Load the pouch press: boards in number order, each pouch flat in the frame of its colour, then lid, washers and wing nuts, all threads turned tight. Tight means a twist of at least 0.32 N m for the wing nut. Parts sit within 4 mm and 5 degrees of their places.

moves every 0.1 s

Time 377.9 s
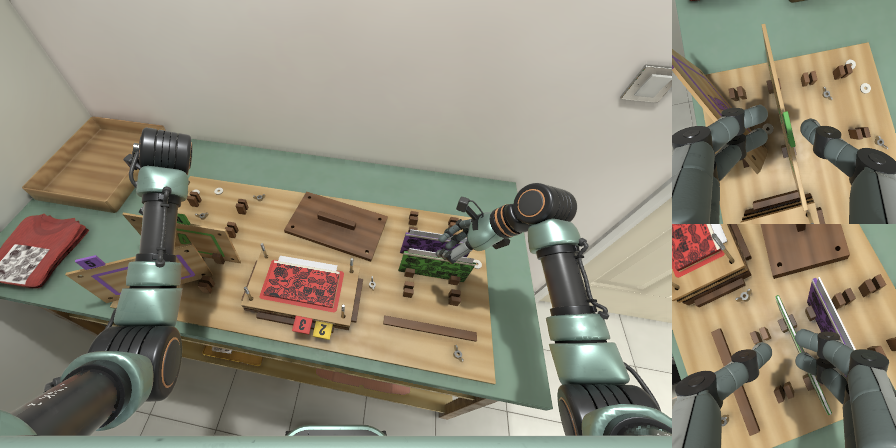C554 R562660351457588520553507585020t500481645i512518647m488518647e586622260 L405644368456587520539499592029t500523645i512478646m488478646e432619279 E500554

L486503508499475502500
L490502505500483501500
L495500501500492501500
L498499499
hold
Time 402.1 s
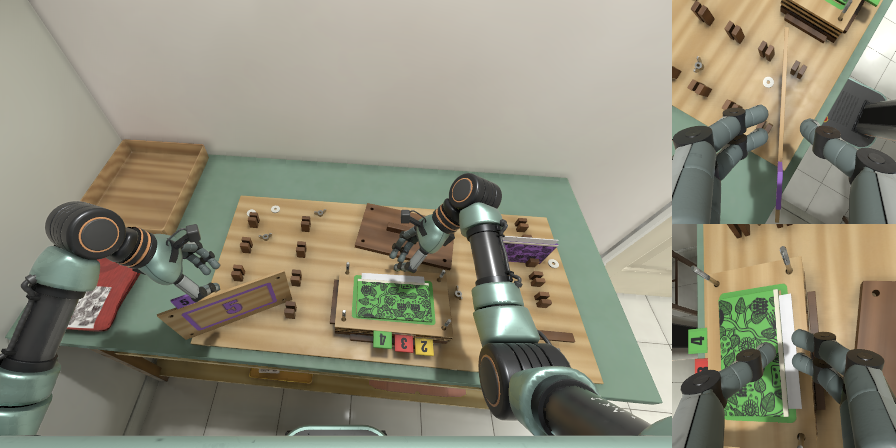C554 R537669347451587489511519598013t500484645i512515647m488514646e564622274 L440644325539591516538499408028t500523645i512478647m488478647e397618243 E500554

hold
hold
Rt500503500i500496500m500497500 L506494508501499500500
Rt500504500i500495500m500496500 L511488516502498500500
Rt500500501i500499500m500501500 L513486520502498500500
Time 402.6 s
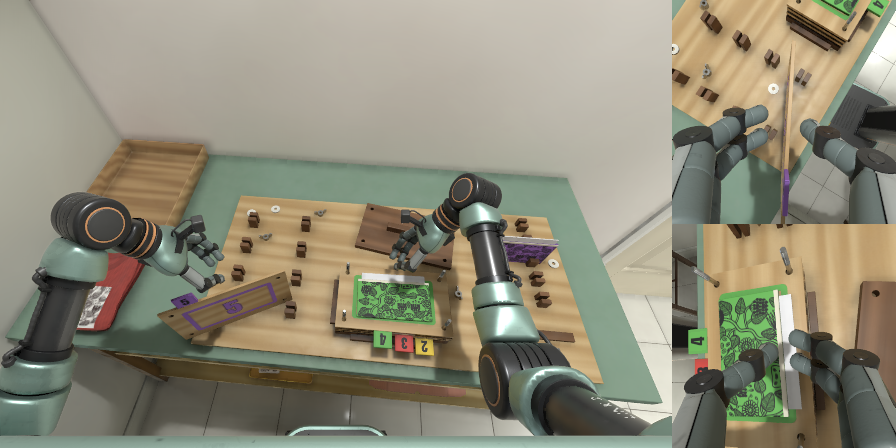C554 R537669347451587489511519598008t500487645i512512647m488512646e564622274 L442641329539590518540501408028t500523645i512478647m488478647e401620247 E500554

Rt500503499i500497499m500498499 L512489518502498501500
Rt500502500i500499500m500498500 L507493511
Rt500503499i500497499m500498500
Rt500505498i500495498m500496499
Rt500500501i500499500m500499500 L500499498
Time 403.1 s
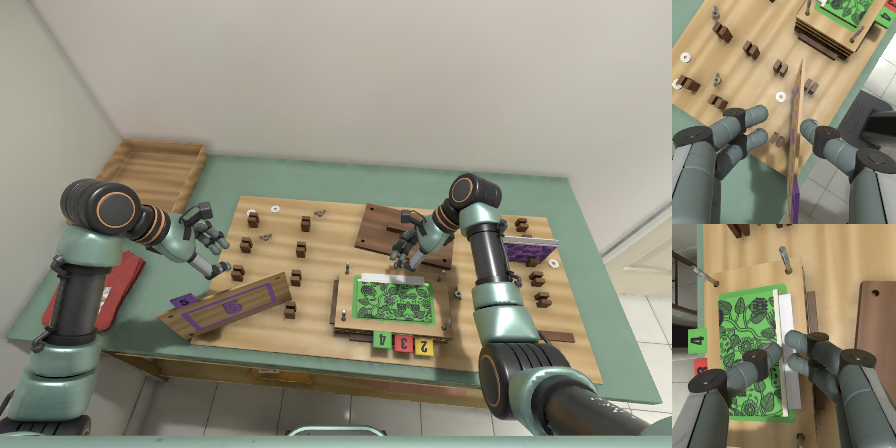C554 R537669347451587489511519598001t500491644i512508645m488510646e564622274 L444639333538590519541502409028t500523645i512478647m488478647e408623252 E500554

Rt500501500i500499500
Rt500504498i500498499m500498499 B499500500
Rt500499501i500502501m500500501 B492503503
Rt500498501i500502501 B479507508
B464511514
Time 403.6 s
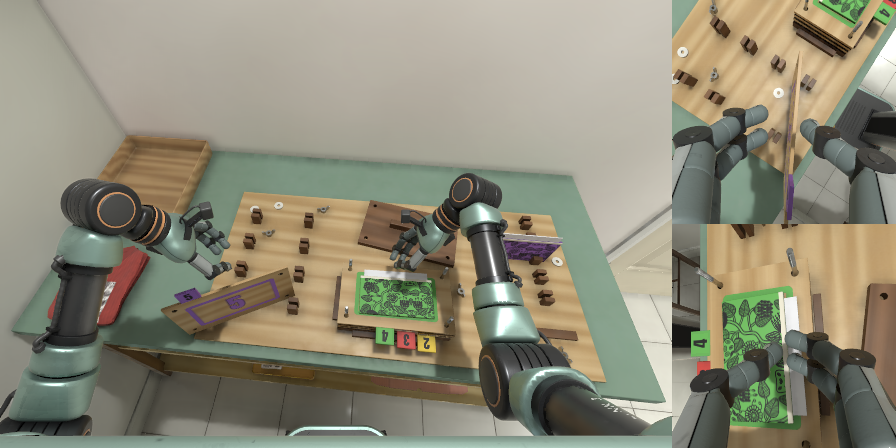C555 R536670345451586488511520597002t500490645i512509646m488510647e563622272 L444639332538591519541502409028t500523645i512478647m488478647e408622251 E500554

B452514518
B445516520
L498498495 B444516520
B446515520
B457512516
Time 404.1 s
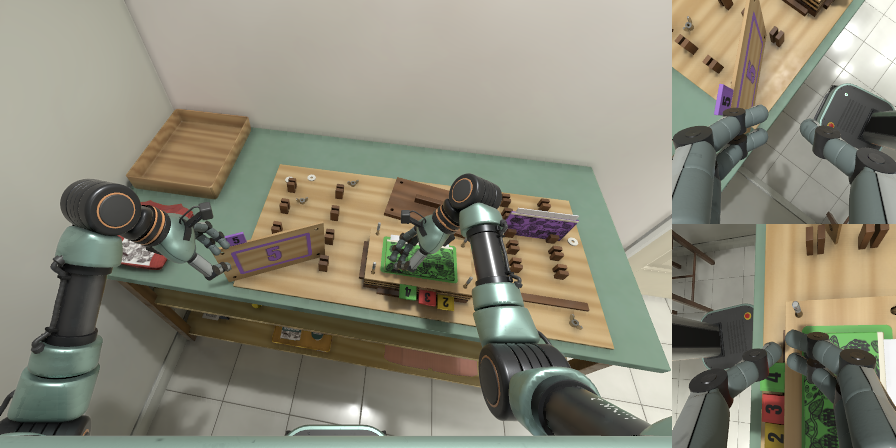C554 R537669348452587489511518598003t500489645i512509646m488510647e566622278 L445638334539590520541503409028t500523645i512478647m488478647e410623258 E500554

B468509512
B484505507
hold
hold
hold
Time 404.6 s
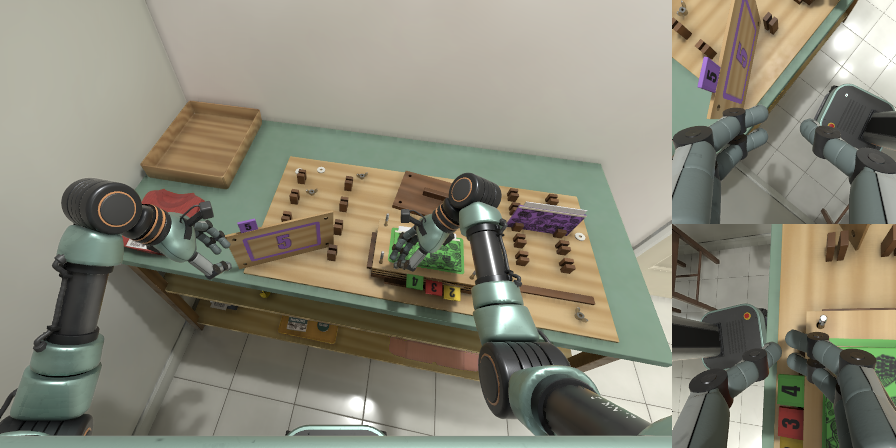C554 R537669347451587489511519598003t500489645i512509646m488510647e564622274 L445639333538590519541502409028t500523645i512478647m488478647e409623252 E500554

hold
hold
hold
hold
hold
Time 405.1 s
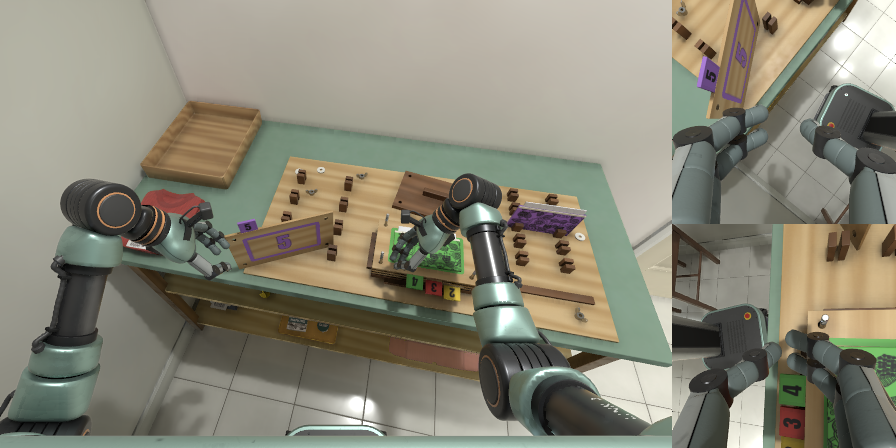C554 R537669347451587489511519598003t500489645i512509646m488510647e564622275 L445639333538590520541502409028t500523645i512478647m488478647e409623253 E500554

hold
hold
R507501499501500495500 L506500508500501500500
R513504498502501490500 L511502518500502500500
R517506499503501487500 L518504531499503500500
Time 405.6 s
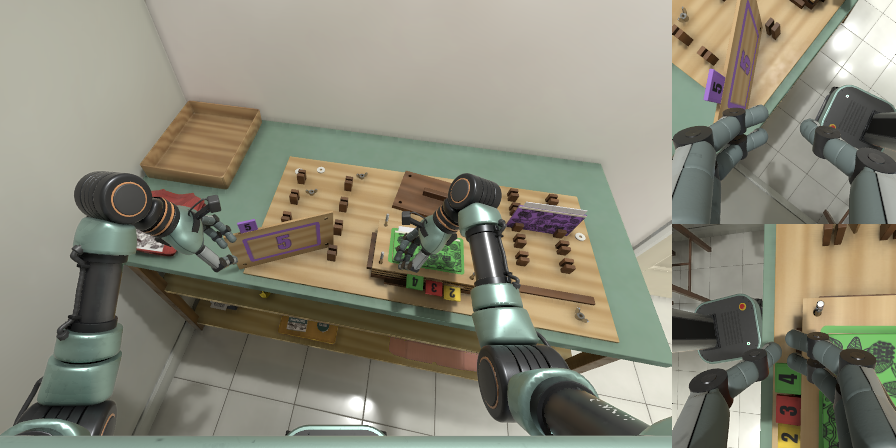C554 R540671348459591491514516598003t500489645i512509646m488510647e563622274 L448640339539590518539502408028t500523645i512478647m488478647e415624257 E500554

R520508500503501485500 L523505539499504500500
R521508500504501484500 L527505544499505500500
R520508500504501484500 L527505544500505501500
R519507499503501484500 L524504540500505501500
R519507498503501484500 L522504538500504500500
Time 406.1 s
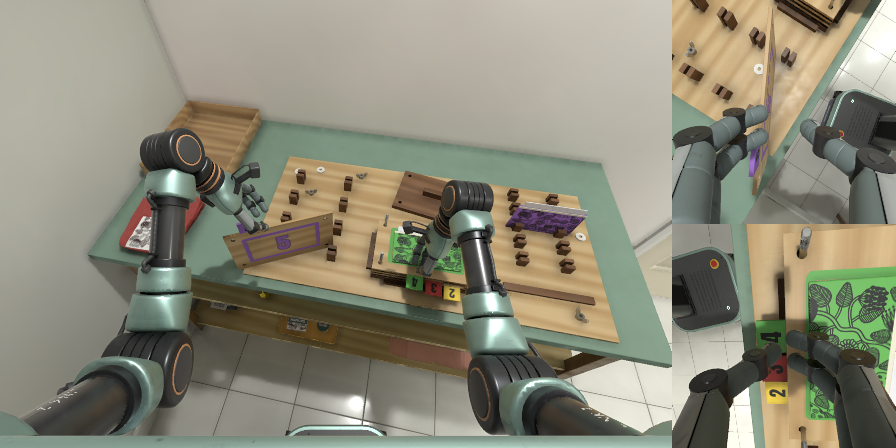C554 R551675347487599497518506598003t500489645i512510646m488510647e559624270 L461643361540591513530500405028t500523645i512478647m488478647e436620277 E500554

R516506499503501486500 L517503530500503500500
R513505500503501489500 L512502521500502500500
R508503499502501493500 L506501510501501500500
hold
hold
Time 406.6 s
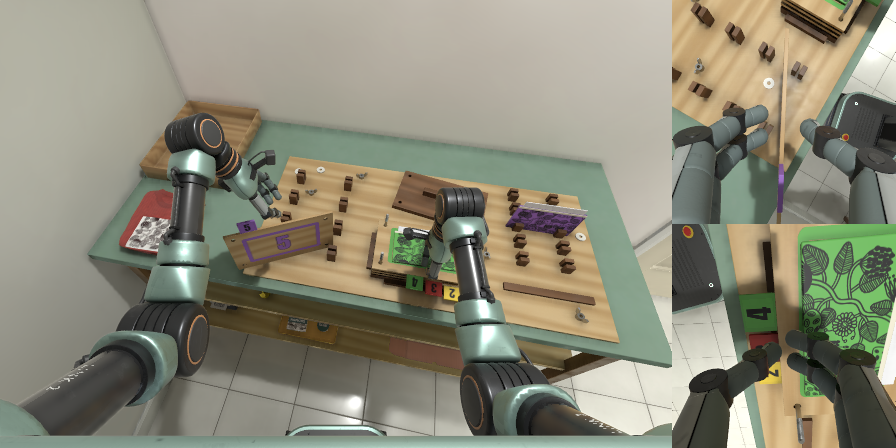C554 R556678348500600500520500598003t500489645i512510646m488510647e557625268 L465644369541591512528500404028t500523645i512478647m488478647e441615286 E500554

hold
R499499499
hold
L500499500
R499499499 L499499500
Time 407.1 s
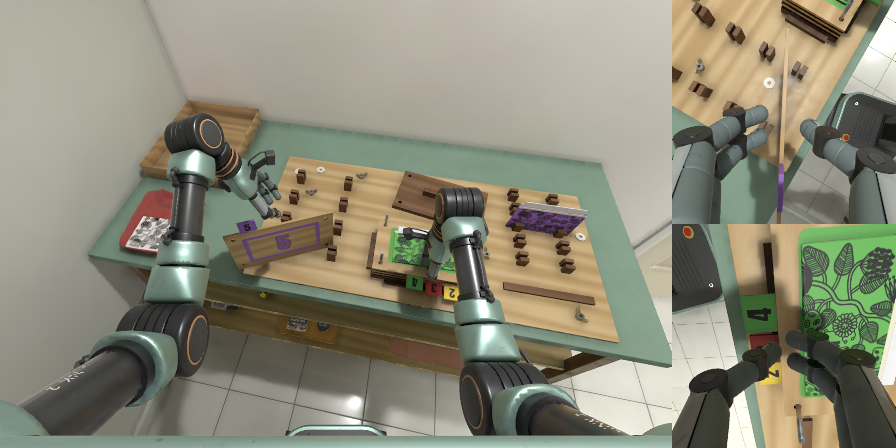C554 R556678348500600500520500598003t500489645i512510646m488510647e556625268 L465644369541591512528500404028t500523645i512478647m488478647e441615286 E500554

hold
hold
hold
R500506499 L500509498
R501513499 L500519497t500497500i500504500m500504500
R501515499500499501500 L500527497499500500500t500496500i500505500m500505500
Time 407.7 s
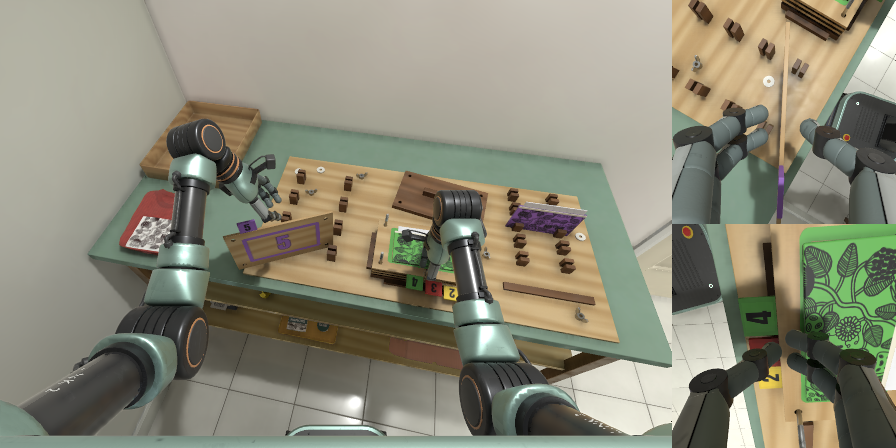C554 R556680348500600500520500598003t500489645i512510646m488510647e556625268 L465648369541591512528500404027t500522645i512479647m488479647e441616285 E500554

R500513499 L500529499t500496500
R500508501500500500500 L500532499t500493498i500506498m500506498
R500503502 L500532498t500499500i500501500m500501500
R501500503 L500528498
R501499503 L500522499
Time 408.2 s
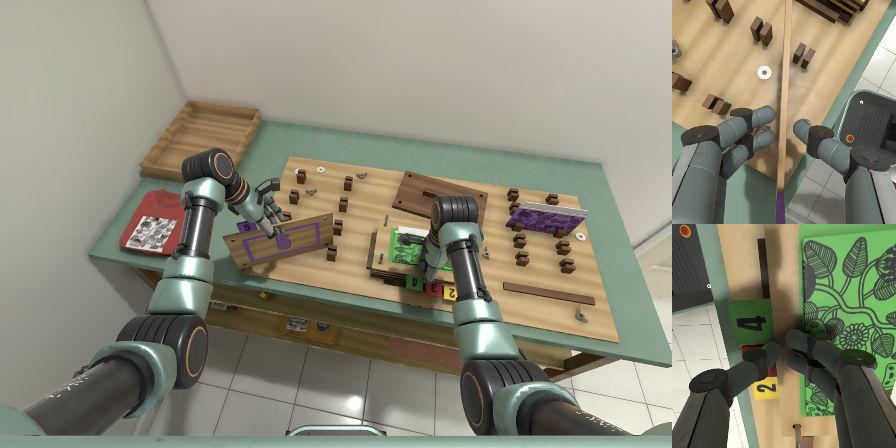C554 R556685349500600500520500598003t500489645i512509646m488510647e557624269 L465664369541591511528499404017t500517645i512484646m488484646e441618282 E500554

L500512499
hold
hold
Lt500497500i500504500m500504500
Lt500496500i500505500m500505500
Li500505500m500505500
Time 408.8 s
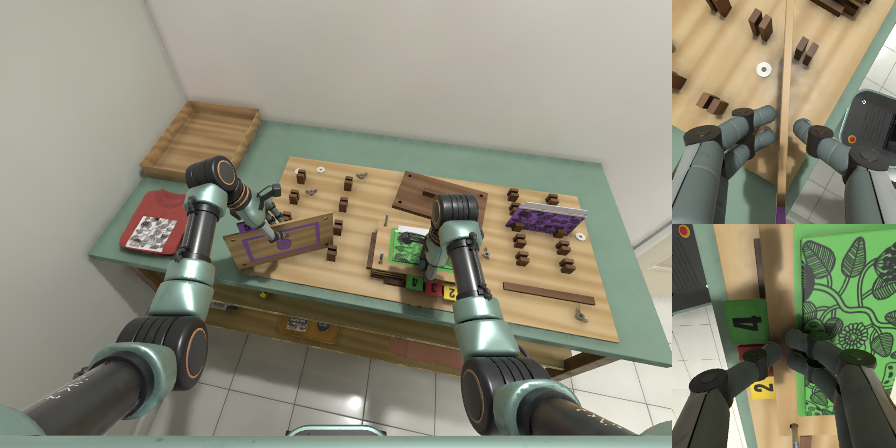C554 R556684349500600500520500598003t500489645i512510646m488510647e557624270 L465668369541591511528499404013t500516645i512486647m488486647e441618282 E500554

Lt500496500i500505500m500505500
Lt500496500i500505500m500505500
Lt500496501i500505500m500505500
Lt500496501i500505500m500505500
Lt500495498i500504498m500504498
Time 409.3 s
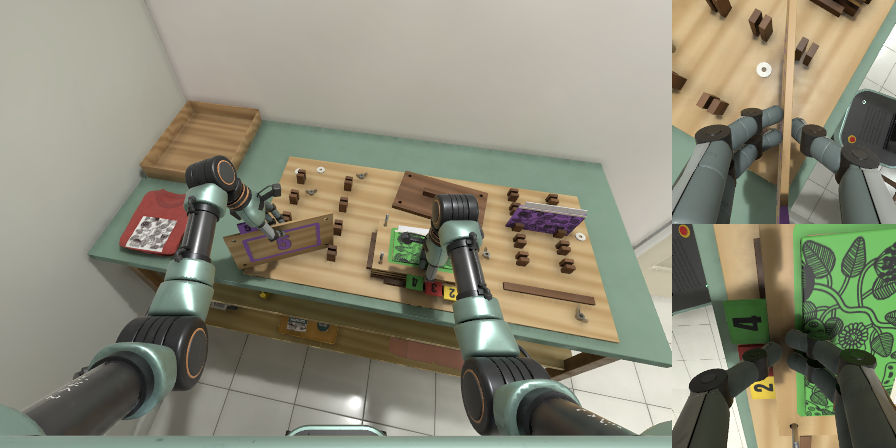C554 R556684349500600500520500598003t500489645i512510646m488510647e557624270 L465668369541591511528499404003t500512646i512492647m488492647e441618282 E500554

Lt500483490i500513493m500513493
Lt500473483i500521488m500521488
Lt500471481i500523487m500523487
Li500524487m500524487
hold
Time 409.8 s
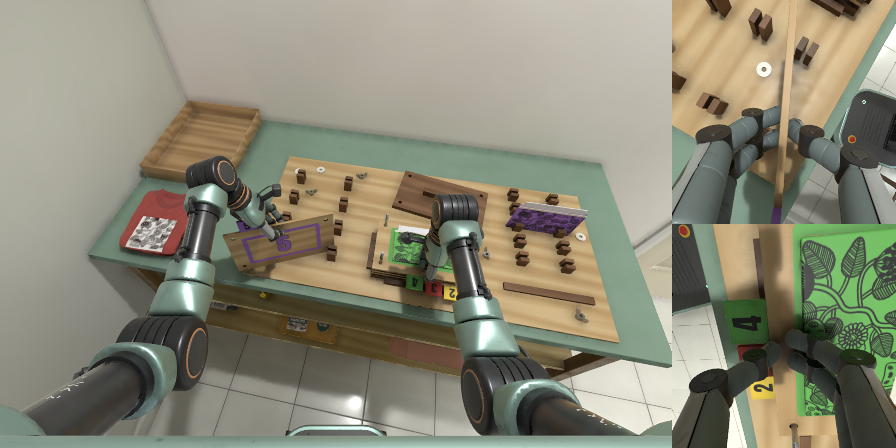C554 R556684349500600500520500598003t500489645i512510646m488510647e557624270 L465668369541591511528499404000t500509644i512493646m488493646e441618282 E500554

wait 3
L501498498
hold
R501499498
hold
hold
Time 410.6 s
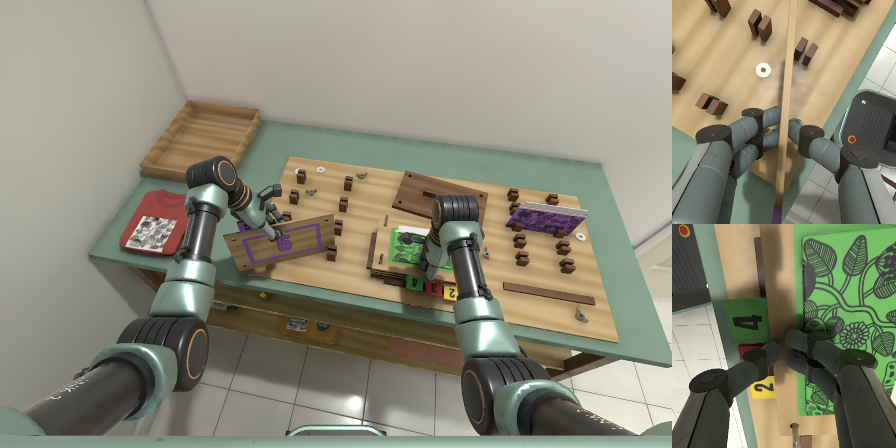C554 R557684349500600500520500598003t500489645i512510646m488510647e557624269 L465668368541591511528499404000t500509644i512493646m488493646e441618282 E500554

R500495497 L500488499
R499490495 L499477499
R499483495 L500465498501500500500
R500479497t500496500i500504500m500504500 L500458494502500500500
R502475502500499503500t500492500i500509500m500508500 L500458485508500500500
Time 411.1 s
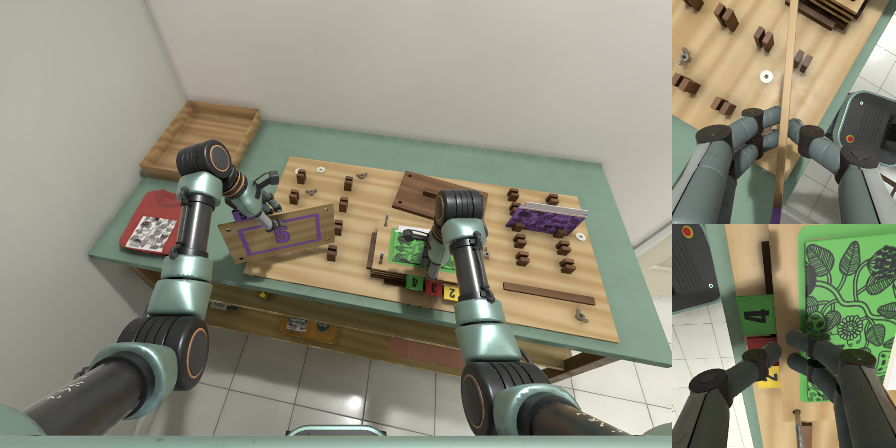C554 R556678348500600500520500598005t500488645i512510646m488510647e557625268 L465655368541590513528501404000t500509644i512493646m488493646e441618282 E500554

R505473507500498506500i500508500 L500463475513500500500
R507476508500498506500t500495500 L500467470515500500500
R506482507500498505500 L501469470515500500500
R504490504500499503500 L501475476512500500500
L500482484508500500500
